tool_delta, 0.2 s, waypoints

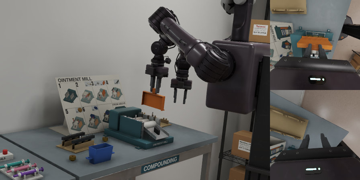R 278 398 2066, 0 100 0, 97 0 -24, 40. L 122 312 1860, -2 100 2, 71 3 -70, 23. Base. Camera 549, 1 17 99, 100 -8 0

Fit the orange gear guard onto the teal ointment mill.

R500500500 L510502551501500500496 B500500500
